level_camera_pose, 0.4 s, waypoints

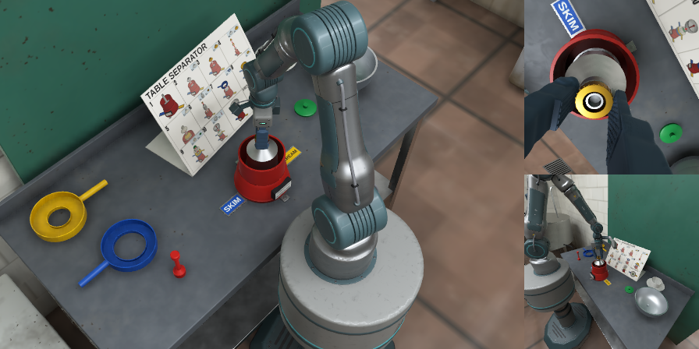R -5 1232 995, -2 100 9, -1 -9 100, 36. Base. Camera 1442, 0 82 57, 100 0 0
R499808499498600509499491600036 B500500500

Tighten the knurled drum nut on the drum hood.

R501808498503600508546491588046
